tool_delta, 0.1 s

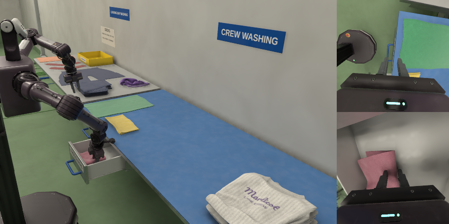R -405 917 1430, -22 92 32, 50 39 -77, 28. L -607 637 1843, 12 99 8, 83 -14 54, 25. Base. Camera 1629, 1 39 92, 100 -2 0

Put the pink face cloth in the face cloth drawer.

R500503491499500500500 L500500500500500500500
